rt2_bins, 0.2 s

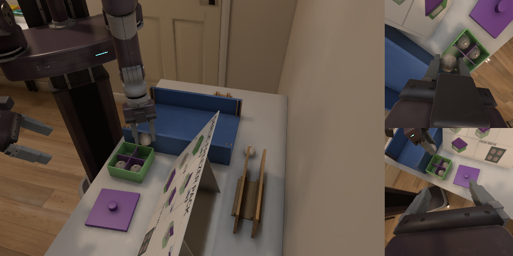R 391 -167 245, 11 67 -73, 98 -20 -4, 94. L 373 99 122, 21 -5 -98, -27 -96 -1, 43. Base. Camera 1029 -83 751, -65 36 -67, 49 87 -2

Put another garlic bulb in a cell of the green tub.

0 128 128 128 128 128 128 0 126 119 115 128 129 122 162 128 128 128
